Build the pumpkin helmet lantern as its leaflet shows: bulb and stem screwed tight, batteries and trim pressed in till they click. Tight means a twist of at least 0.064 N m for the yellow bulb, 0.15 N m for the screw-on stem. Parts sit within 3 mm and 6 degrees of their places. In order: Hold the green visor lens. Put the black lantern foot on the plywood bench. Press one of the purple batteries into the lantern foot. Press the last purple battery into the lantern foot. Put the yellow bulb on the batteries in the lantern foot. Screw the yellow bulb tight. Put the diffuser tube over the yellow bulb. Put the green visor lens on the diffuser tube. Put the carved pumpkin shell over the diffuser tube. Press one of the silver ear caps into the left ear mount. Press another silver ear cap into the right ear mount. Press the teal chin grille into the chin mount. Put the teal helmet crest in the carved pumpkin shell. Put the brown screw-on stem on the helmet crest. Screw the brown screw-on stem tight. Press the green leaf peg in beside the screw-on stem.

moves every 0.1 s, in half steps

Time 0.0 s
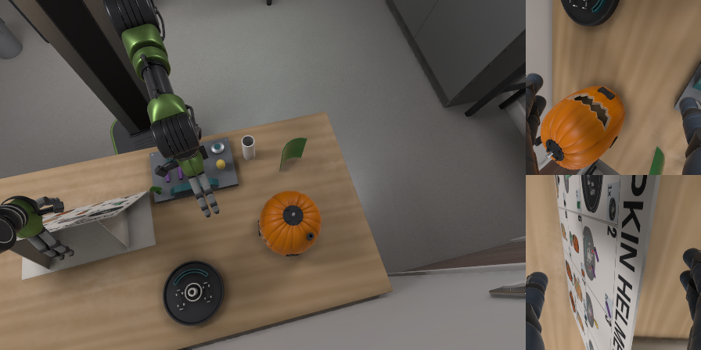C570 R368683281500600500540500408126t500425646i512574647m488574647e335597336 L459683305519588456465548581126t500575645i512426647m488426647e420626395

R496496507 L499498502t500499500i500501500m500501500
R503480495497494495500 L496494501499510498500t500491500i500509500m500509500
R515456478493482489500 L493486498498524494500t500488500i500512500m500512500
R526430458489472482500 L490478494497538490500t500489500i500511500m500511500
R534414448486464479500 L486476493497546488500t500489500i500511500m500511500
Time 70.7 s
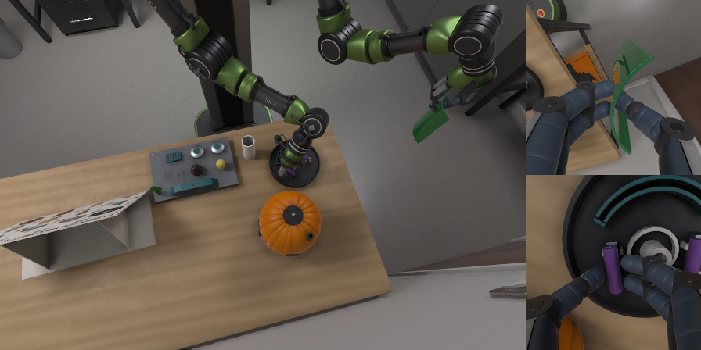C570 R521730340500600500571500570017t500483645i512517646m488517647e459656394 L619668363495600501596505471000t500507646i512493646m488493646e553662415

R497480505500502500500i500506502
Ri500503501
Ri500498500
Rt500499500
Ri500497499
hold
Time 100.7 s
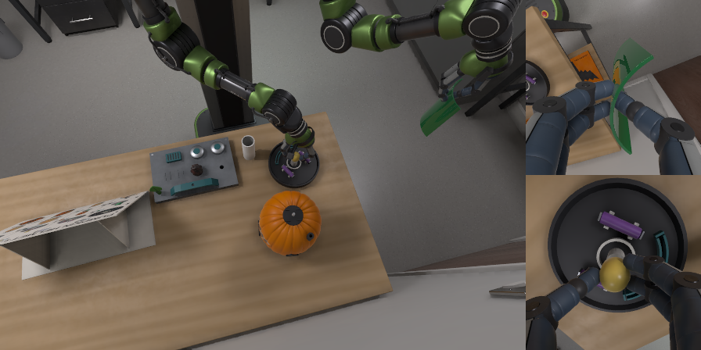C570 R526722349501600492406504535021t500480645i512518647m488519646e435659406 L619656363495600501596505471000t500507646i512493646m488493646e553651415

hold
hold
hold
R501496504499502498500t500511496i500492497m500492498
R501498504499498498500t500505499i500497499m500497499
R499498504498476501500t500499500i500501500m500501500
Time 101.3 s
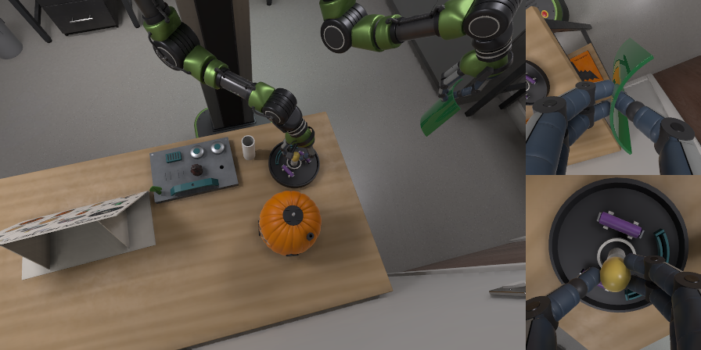C570 R526722349502600491407505536022t500480645i512519647m488520646e435659406 L619656363495600501596505471000t500507646i512493646m488493646e553651415

R499498504499446504500t500498500i500502500m500502500
R499498504498410509500t500497500i500502500m500503500
R499498502499382511500t500497500i500502500
R499498502499362511500
R499496502498350509500t500499500i500503500
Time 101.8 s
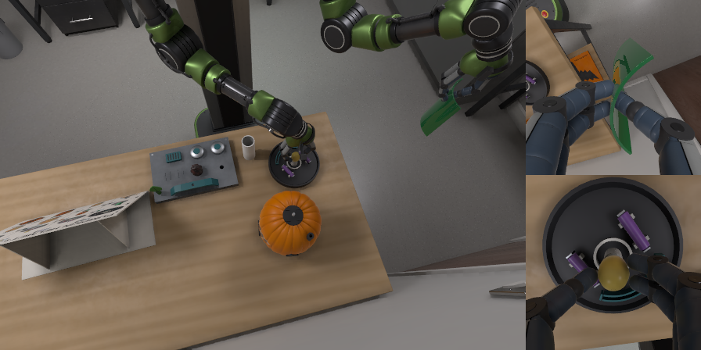C570 R526722350500600490403497474029t500476645i512522647m488523646e438658402 L619656364495600501596505471000t500507646i512493646m488493646e553651415

R501496502498344509500
R501496502501342510500
R499496502501342512500m500501500
R499494504501344512500
R497494503500344515500
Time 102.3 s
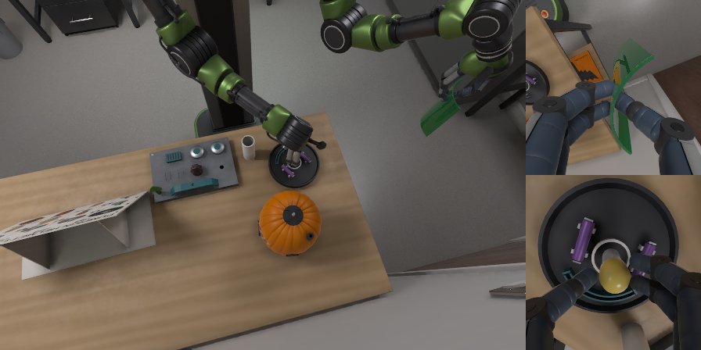C570 R526722349503599490472491405031t500476645i512524647m488523646e450649391 L619656363495600501596505471000t500507646i512493646m488493646e553651415

R495496503500344515500
R493496504500344515500
R493496504500344516500
R493494504498344517500
R495494503498342517500
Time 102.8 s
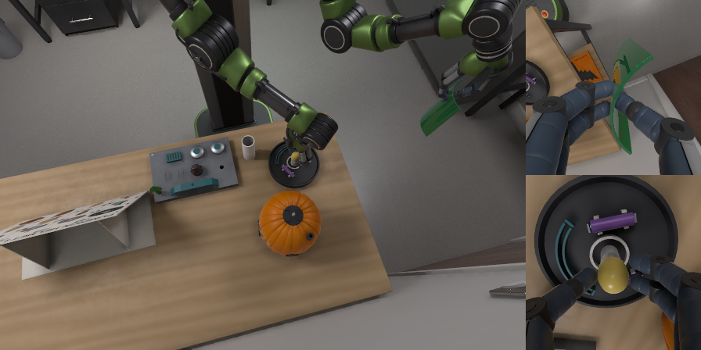C570 R526722349504600492567491426031t500476645i512524647m488524646e465637385 L619656363495600501596505471000t500507646i512493646m488493646e553651415

R495494503496342516500
R494496502496342516500
R492496500496344516500
R494496500494344516500
R496496499494344516500
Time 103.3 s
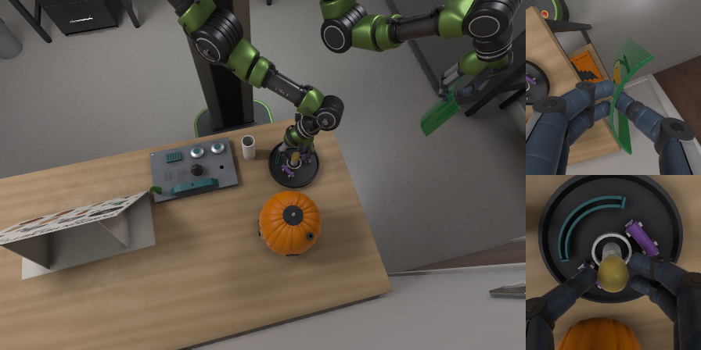C570 R525722349503600493598498518031t500476645i512524647m488524646e468638392 L619656363495600501596505471000t500507646i512493646m488493646e553651415

R496498499493342514500
R496498499493342514500
R496498499493342514500
R496496499493342514500
R498496499493342512500
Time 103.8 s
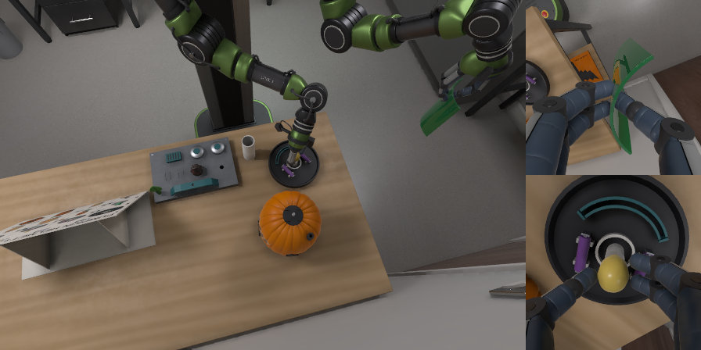C570 R525722349501600494535505593031t500476645i512524647m488524646e454651402 L619656363495600501596505471000t500507646i512493646m488493646e553651415

R498496499493342512500
R498496499494344510500
R499496498494348508500
R500496500494354508500
R501494498495384503500
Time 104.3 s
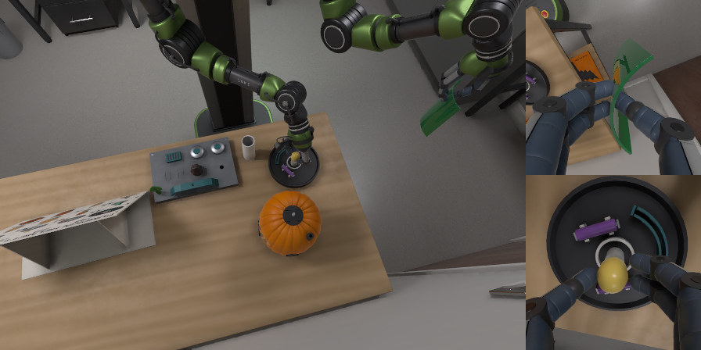C570 R525722349499600493441505580031t500476646i512524647m488524646e439658407 L619656363495600501596505471000t500507646i512493646m488493646e553651415

R501494498494426500500
R501496498
hold
hold
R498498501500498500500
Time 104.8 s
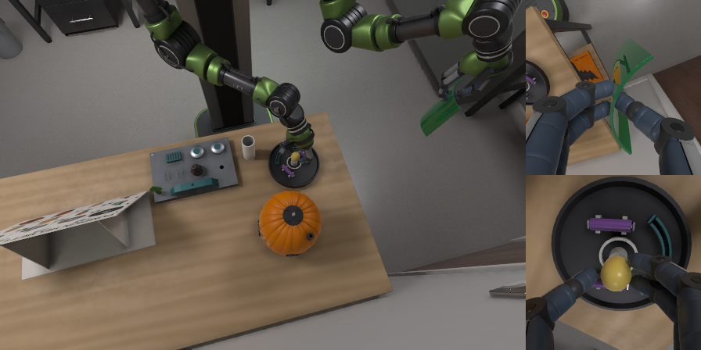C570 R526722349502600491424508564031t500476646i512524647m488524646e436659407 L619656363495600501596505471000t500507646i512493646m488493646e553651415

hold
hold
R496498501500502500500t500501500i500498500
R496498501501516498500t500505500i500494500m500495500
R496500501501536498500
R497500503502570493500t500505500i500494500
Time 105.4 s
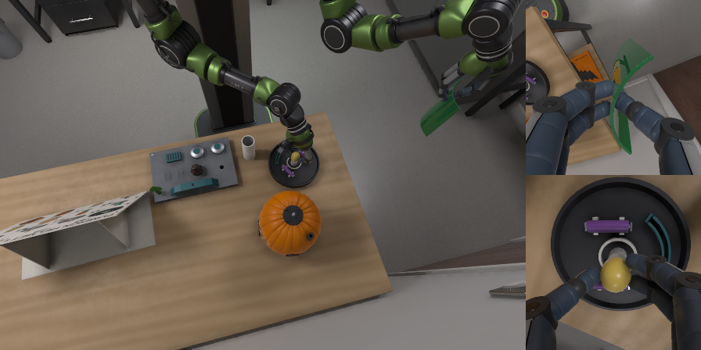C570 R525722349501600491430507571024t500479646i512520647m488521647e436659407 L619656363495600501596505471000t500507646i512493646m488493646e553651415

R497500503502604491500t500501500i500494500m500501500
R499500502501628489500t500504499i500497499m500498499
R498500501501642487500t500509496i500495497m500494498
R498498501501646487500t500515494i500492496m500490497
R496498501501648487500
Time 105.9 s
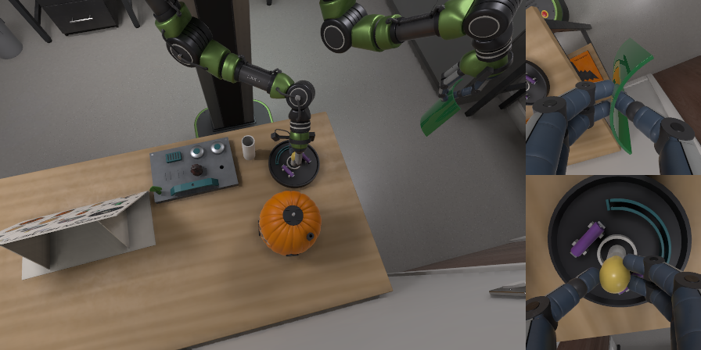C570 R525722349502600493505507600021t500480645i512518646m488519646e445656406 L619656363495600501596505471000t500507646i512493646m488493646e553651415

R496496501501650489500
R497496503501650489500
R497496503501650489500
R497496503501650489500t500512496i500491497
R499496502504650491500
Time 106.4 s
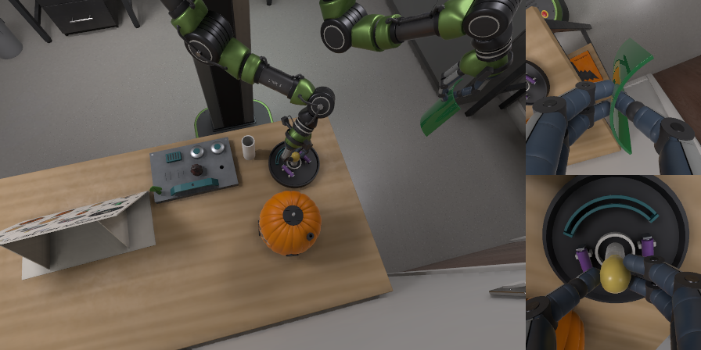C570 R525722349503600492586501552021t500481645i512518646m488520646e461646399 L619656363495600501596505471000t500507646i512493646m488493646e553651415

R499496502504648491500
R499496502506648490500
R499496502505648488500
R499496502505650488500
R499496502505650486500
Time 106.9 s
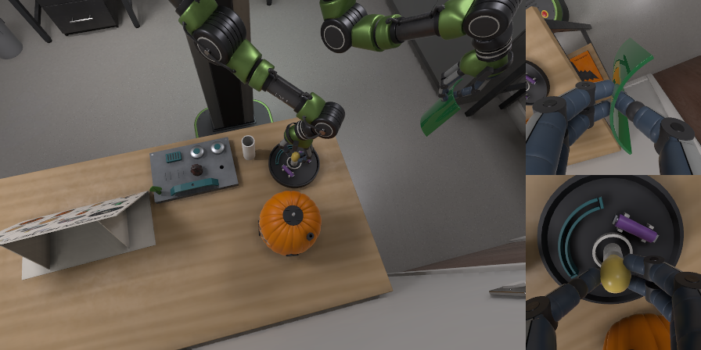C570 R525722350502600491591494460021t500481644i512518646m488520646e470634388 L619656364495600501596505471000t500507646i512493646m488493646e553651415

R499496502505650486500
R499496502505650486500
R498496501504650484500m500490497 Li500506498m500507497
R500496500504650484500
R499496502504650484500
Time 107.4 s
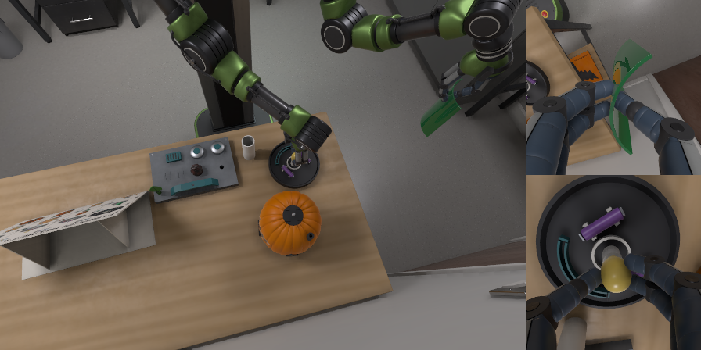C570 R526722349501600490518490402021t500482644i512519647m488520647e461640386 L619656363495600501596505471000t500507646i512493647m488493646e553651415

R499496502504650484500
R499498502504650483500
R499498502504650483500
R499498502504650483500
R499496502504648483500t500510497i500489496m500489496
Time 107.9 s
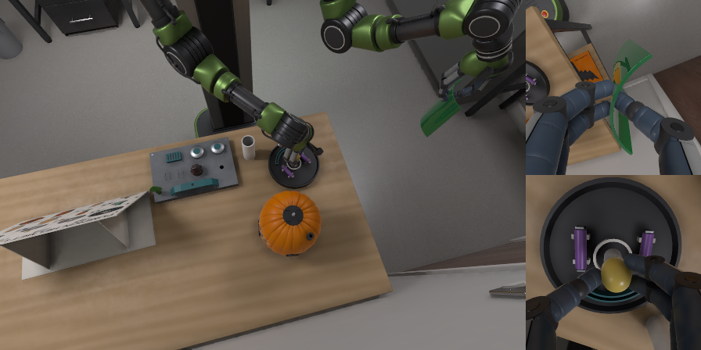C570 R526722349501600491429494430021t500482644i512519647m488520647e446652393 L619656363495600501596505471000t500507646i512493647m488493646e553651415

R497496503502648483500
R497496503502648483500
R499496502500646484500
R501496502500640484500
R502496501498606486500i500493497
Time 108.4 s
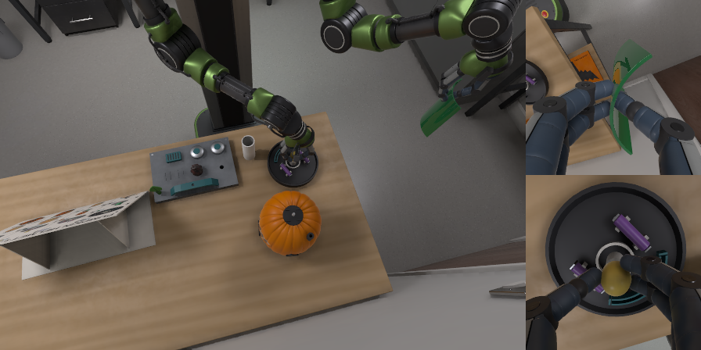C570 R525723349499600492401501516019t500481644i512514646m488521646e436659404 L619656363495600501596505471000t500507646i512493647m488493646e553651415

R505494503499566488500m500487496
Ri500497499m500485495
hold
hold
R502496501
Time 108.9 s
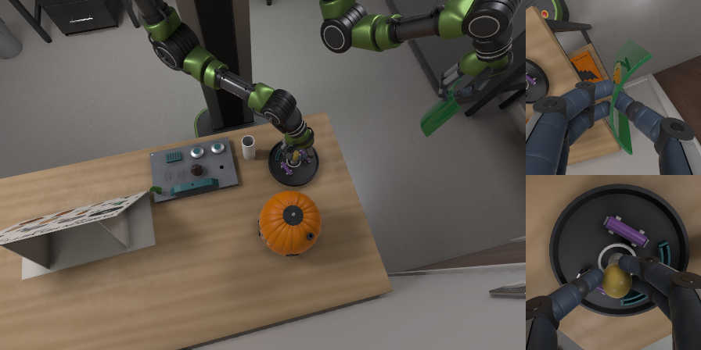C570 R525722349501600492407504536018t500482644i512513645m488522646e435659406 L619656363495600501596505471000t500507646i512493647m488493646e553651415

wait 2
Rt500508498i500499500m500486496
Rt500503499m500494499
Rt500499500i500501500m500501500
Rt500498500i500502500m500502500
Rt500497500i500503500m500503500
Rt500496500i500504500m500503500
Rt500489500i500515500m500509499
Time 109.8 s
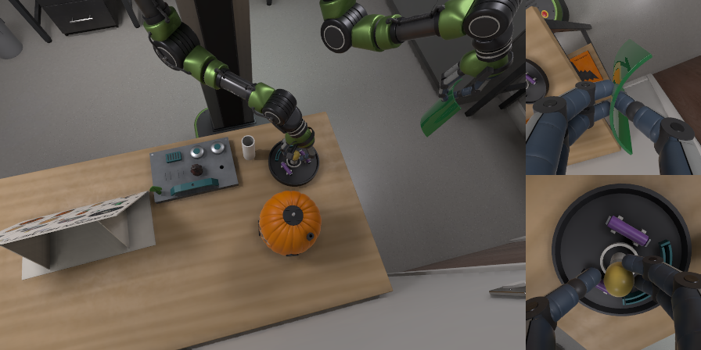C570 R526722349502600491407505536027t500478645i512517646m488527647e435659406 L619656363495600501596505471000t500507646i512493647m488493646e553651415

Rt500483501i500525500m500517499
Rt500484501i500524500m500513500
Ri500512500m500505500
Ri500503500
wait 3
Ri500499500
hold
R496496501
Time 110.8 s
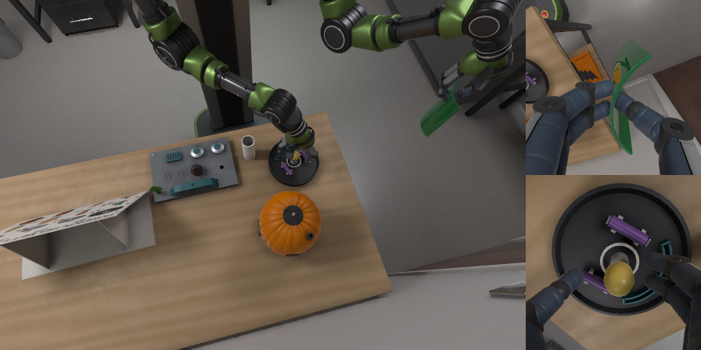C570 R526722349502600491407505536060t500461646i512538646m488538647e435659406 L619656363495600501596505471000t500507646i512493647m488493646e553651415

R496484501
R496468501
R486446504500498500500
R471428508501494502500
R436430517503484503500
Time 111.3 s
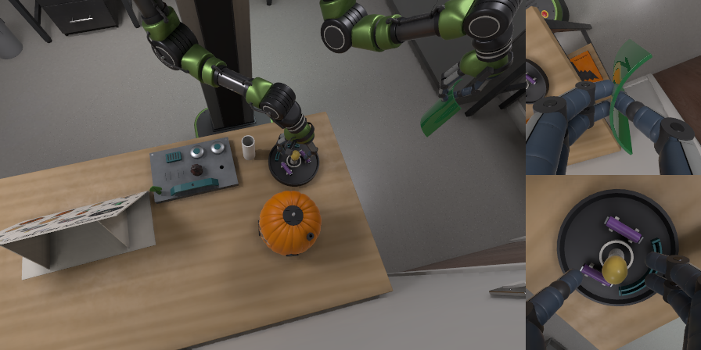C570 R524714349502600491406505534060t500461646i512538646m488538647e434660407 L619656363495600501596505471000t500507646i512493647m488493646e553651415

R403442525505474505500
R376454530508466506500 Li500507497
R364458533508464506500
R362456532510462508500
R364454531510462508500
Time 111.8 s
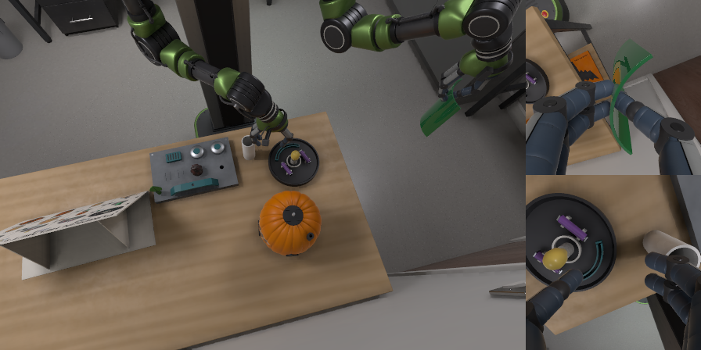C570 R501705355500600496401500514060t500461646i512538646m488538647e420663414 L619656363495600501596505471000t500507646i512493647m488493646e553651415

R381468529510466506500
R404488527507472504500
R435502519
R464506512503490503500
hold
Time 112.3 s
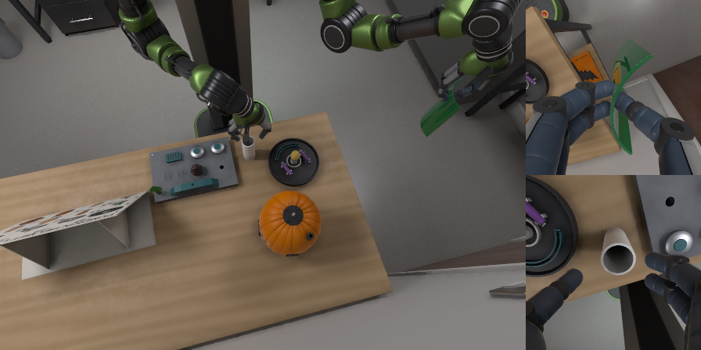C570 R486703358498600499400498500060t500461646i512538646m488538647e411664420 L619656364495600501596505471000t500507646i512493647m488493646e553651415

hold
hold
R492526502
R489550505
R489566505
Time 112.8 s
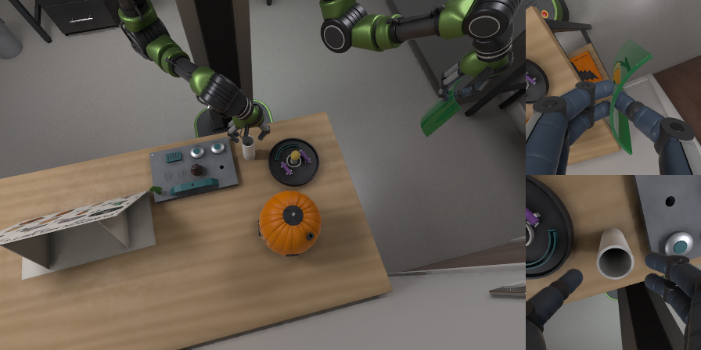C570 R485708359497600500400497499060t500461646i512538646m488538647e411664420 L619656363495600501596505471000t500507646i512493647m488493646e553651415

R493566504
R496556501
R496544501
R496532501
R496524501
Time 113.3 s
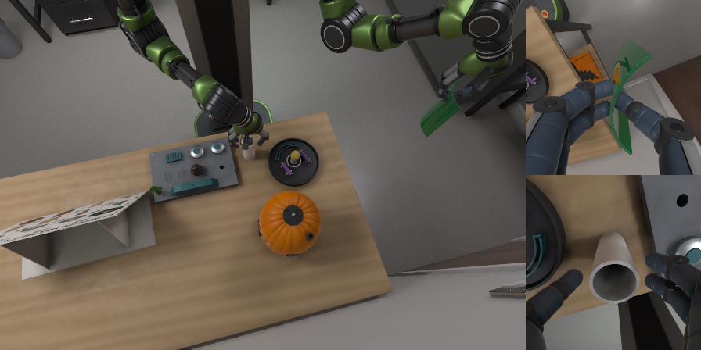C570 R485717359497600500400497499060t500461646i512538646m488538647e410664421 L619656363495600501596505471000t500507646i512493647m488493646e553651415

hold
hold
hold
R499500502
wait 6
R499500502t500505500i500495500m500495500
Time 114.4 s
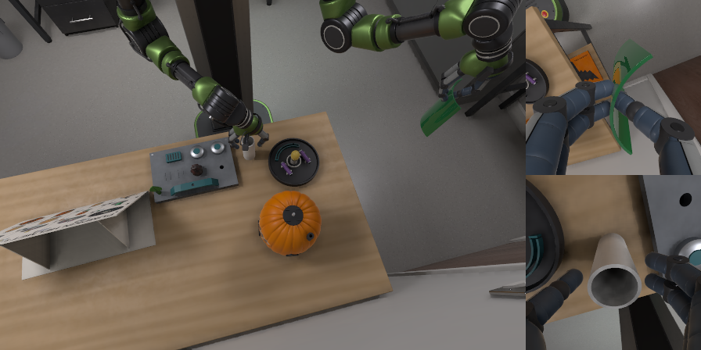C570 R485719359497600500400497499060t500461646i512538646m488538647e410664422 L619656363495600501596505471000t500507646i512493647m488493646e553651415

hold
Rt500505500m500495500
Rt500505500i500495500m500495500
Rt500505500i500495500m500495500
Rt500506500m500495500
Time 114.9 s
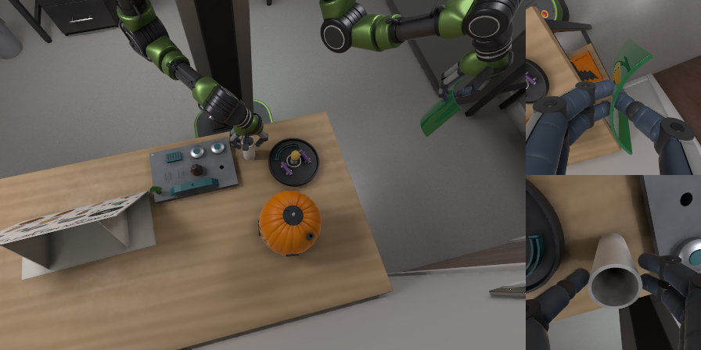C570 R485719359497600500400497499045t500469646i512531646m488531647e410664422 L619656363495600501596505471000t500507646i512493647m488493646e553651415

Rt500506500i500495500m500495500
Rt500506500i500495500m500495500
Rt500503500m500495500
Rt500503499i500499500m500498500
Rt500509497i500495499m500495499
Rt500514495i500492498m500492497
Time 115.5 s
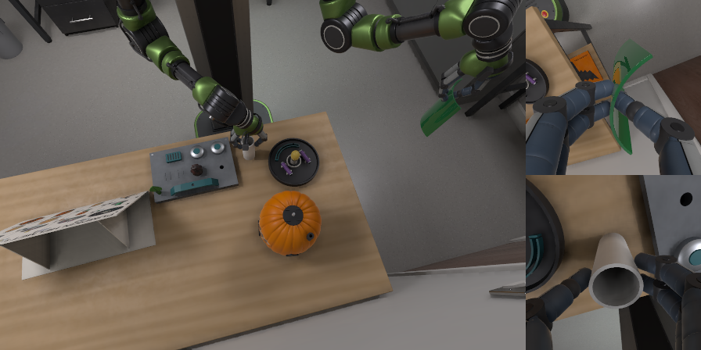C570 R485719359497600500400497499038t500473646i512528647m488528647e409664422 L619656363495600501596505471000t500507646i512493647m488493646e553651415

R498490501t500514495i500490497m500490497
R498478501t500513496i500489497m500489497
R508458498500496500500
R528442495500486500500
R553430488501474502500t500512497
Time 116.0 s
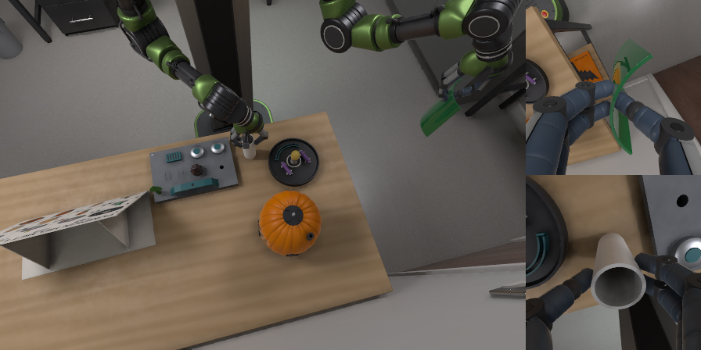C570 R486714359497600500400497497036t500475645i512528646m488528646e411664421 L619656363495600501596505471000t500507646i512493647m488493646e553651415

R578424484501464502500
R598420479502456501500 L498498501
R608416478502452501500
R612416477502450499500
R614418479502450499500
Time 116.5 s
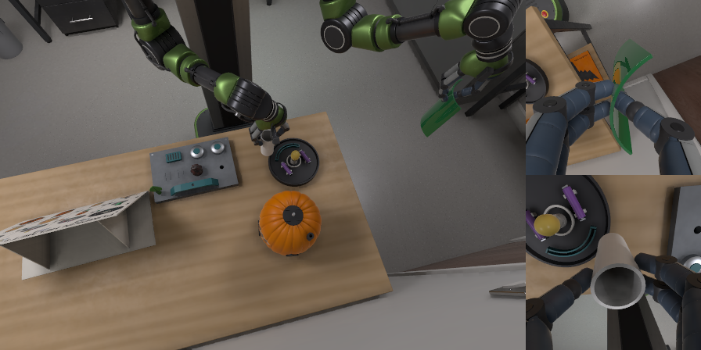C570 R504700355496600499404496471036t500474645i512528646m488527646e426662407 L619656363495600501596505471000t500507646i512493647m488493646e553651415

R610432480501452498500
R603452483499456498500
R584476489499464498500
R564498492499474498500
R540516496499484498500
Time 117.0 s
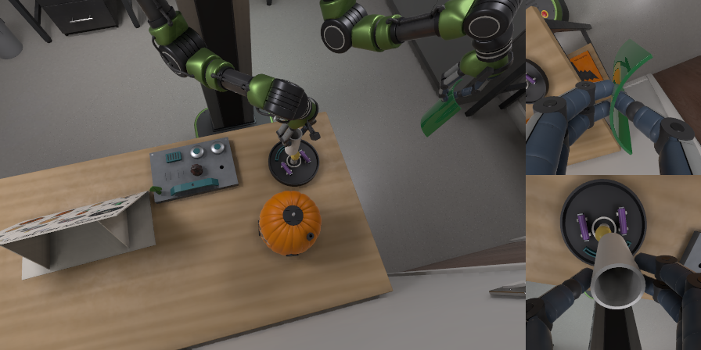C570 R523692351496600499416496446036t500474645i512528646m488527646e443654395 L619656363495600501596505471000t500507646i512493647m488493646e553651415

R522534498
R508552500
R501570502499498498500
R499580502
R497580503
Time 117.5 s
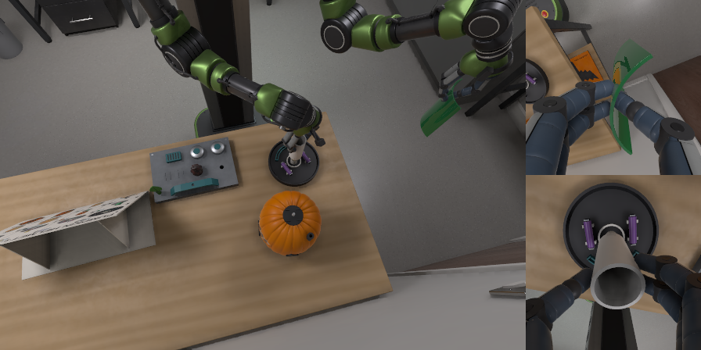C570 R526702351497600498418497443036t500474645i512528646m488527646e444653395 L619656363495600501596505471000t500507646i512493647m488493646e553651415

R496564501
R496540501
hold
hold
hold
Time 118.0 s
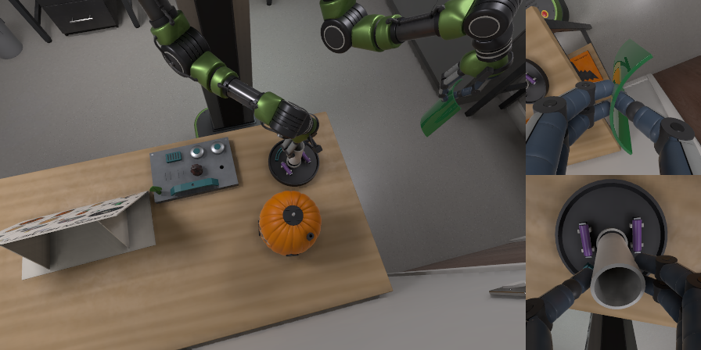C570 R526710351497600498418497443036t500474645i512528646m488527646e444654395 L619656363495600501596505471000t500507646i512493647m488493646e553651415

hold
R499504502
R499510502
R499514502
R499516502
R498516501
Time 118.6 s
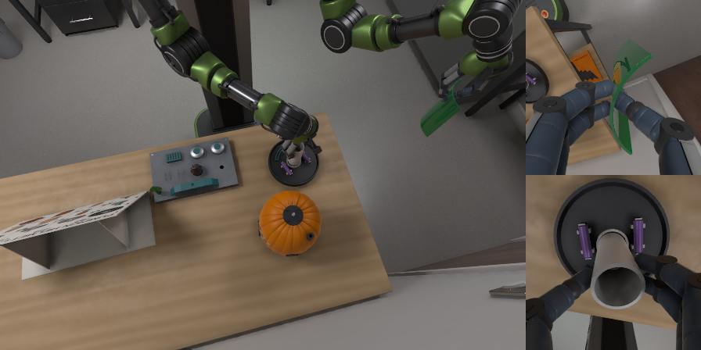C570 R526712351497600498418497443036t500474645i512528646m488527646e444654395 L619656363495600501596505471000t500507646i512493647m488493646e553651415

R498516501
R498512501
R497512503 Li500508496
R497512503
R497512503
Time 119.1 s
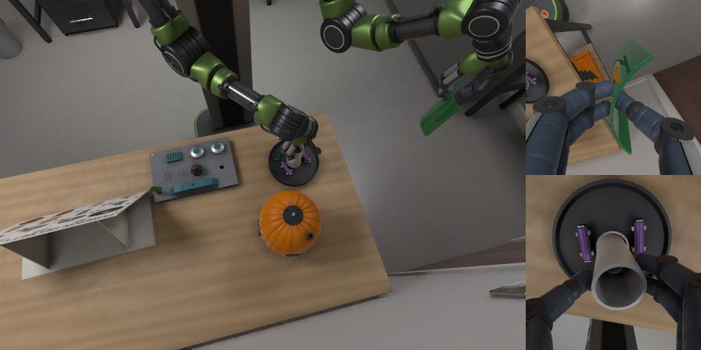C570 R526713351498600498418497443036t500475645i512529646m488528646e444653395 L619656363495600501596505471000t500507646i512493646m488493646e553651415

R497512503
Rt500510498i500487497m500487497
hold
hold
R498504507497500503500
R499496511495500505500
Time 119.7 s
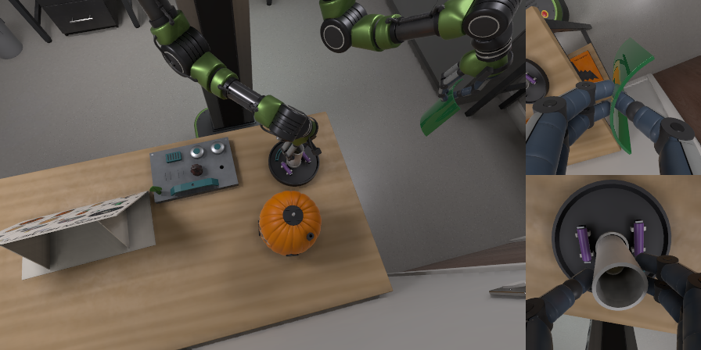C570 R526714351498600498418497443036t500475645i512529646m488528646e444653395 L619656363495600501596505471000t500507646i512493646m488493646e553651415

R499488513492500508500
R501476510492500508500
R500480508t500513496i500489497m500490497
hold
hold
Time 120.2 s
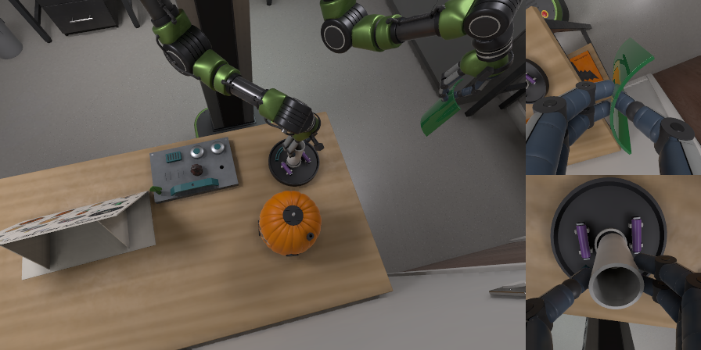C570 R526712352493600494418491443036t500474645i512527646m488527646e445654396 L619656363495600501596505471000t500507646i512493646m488493646e553651415

hold
hold
R496498499501500496500
R495498497504500491500
hold
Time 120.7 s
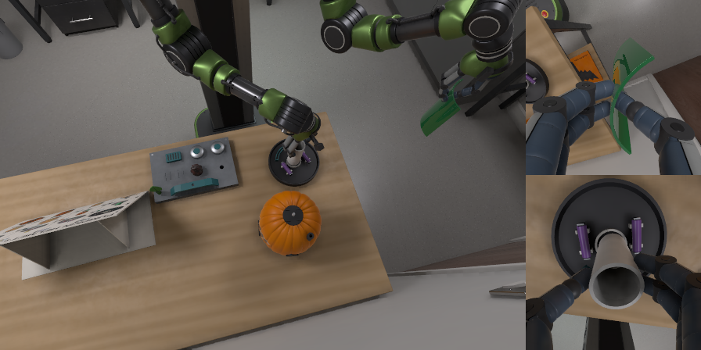C570 R526712352494600494418492443036t500474645i512527646m488527646e445654396 L619656363495600501596505471000t500507646i512493646m488493646e553651415

R496498499502500493500
hold
hold
hold
hold
R498500501
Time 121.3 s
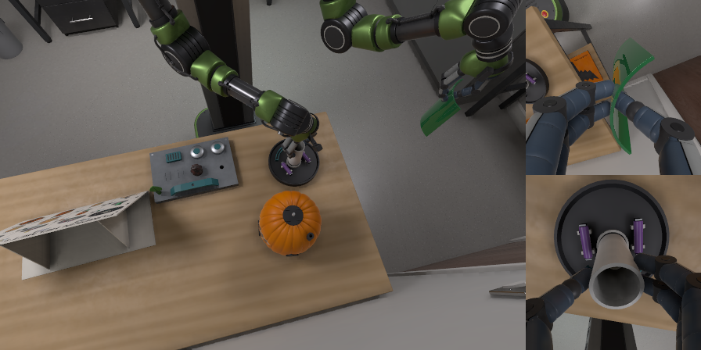C570 R526712352497600495418495443036t500474645i512527646m488527646e444654396 L619656363495600501596505471000t500507646i512493646m488493646e553651415

R498504501
R498510501
R498514501 Li500506497
R497514503
R497512503
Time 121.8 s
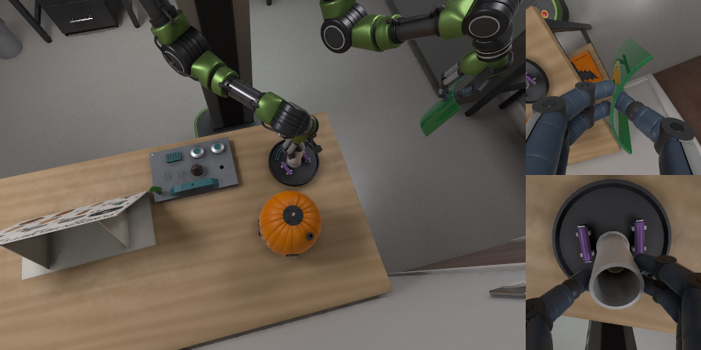C570 R526714352497600495418495443036t500474645i512527646m488527646e444654396 L619656363495600501596505471000t500507646i512493646m488493646e553651415

R497510503
R499508502
hold
R498502501
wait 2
Rt500506499i500494499m500495499
Rt500499500i500499500m500499500
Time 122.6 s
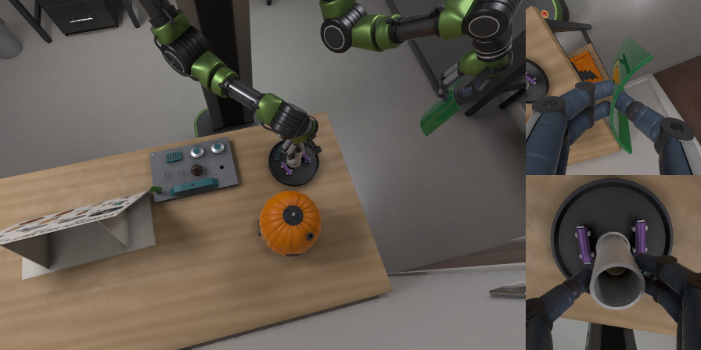C570 R526715352497600495418495443038t500473645i512529646m488528646e444654396 L619656363495600501596505471000t500507646i512493646m488493646e553651415

Rt500498500i500501500m500501500
Rt500497500i500503500m500503500
Rt500497500i500504500m500504500
Rt500492500i500507500m500507500
Ri500505500
Ri500503500m500504500
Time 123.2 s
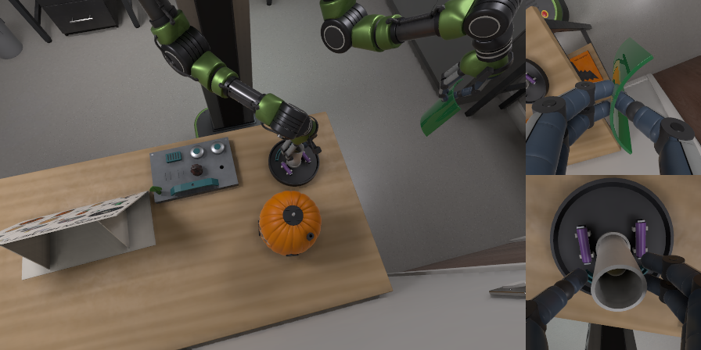C570 R526715352497600495418495443052t500465645i512535646m488534646e444654396 L619656363495600501596505471000t500507646i512493646m488493646e553651415

hold
hold
R499490502 L477504498500504500500
R499474502 L444516490501512498500
R496450499 L404526490501520498500
R490424492498496499500 L375534497503526497500
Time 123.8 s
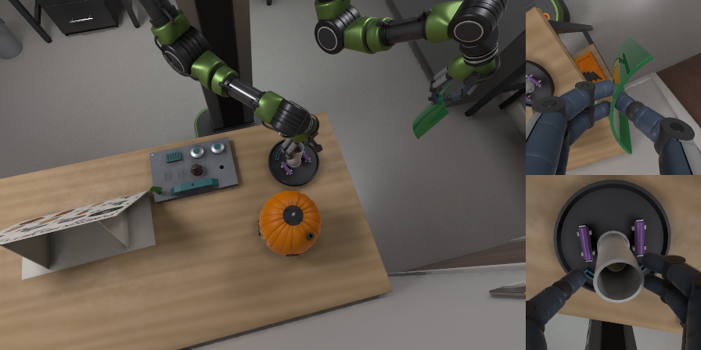C570 R526711351497600495418495443054t500464645i512535646m488535646e444654396 L611659362496600502594504466000t500507646i512493646m488493646e549653416

R473418476494488500500 L359536508504528499500
R452432451486476502500 L353538515504530501500
R432456429481466505500 L352540518505530505500
R420480415479460506500 L352542520506530507500
R413496411479456506500 L354544519506530507500
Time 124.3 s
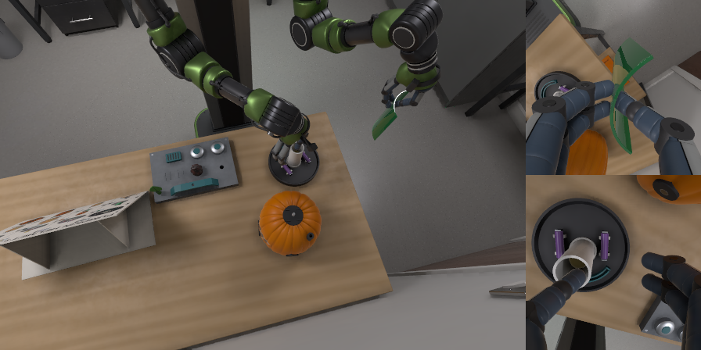C570 R516701340498599485429488430054t500464645i512535646m488535646e441654394 L584667364496600506585507448000t500507646i512493646m488493646e533660426

R410506410479456506500 L355544521506530507500
R406512411477454506500 L353542522506528507500
R405516411477454506500 L353542524506528507500
R403518414479454506500 L353542524506528507500
R403522412479454506500 L353542522504528507500
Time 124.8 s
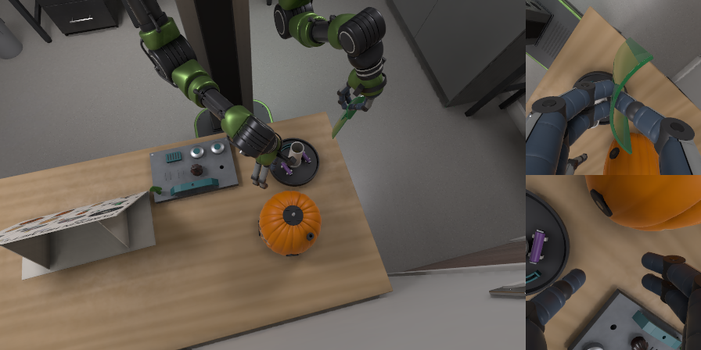C570 R499704323501596471453475415054t500464645i512535646m488535646e436655391 L557675368494599511574512434000t500507646i512493646m488493646e520664440

R403524412479454506500 L352542520502528506500
R402524410477454506500 L353544514499528504500
R402522410477456506500 L355544505494526502500
R402520410475456507500 L357546490489524499500
R402518410474456505500 L370552476483522498500
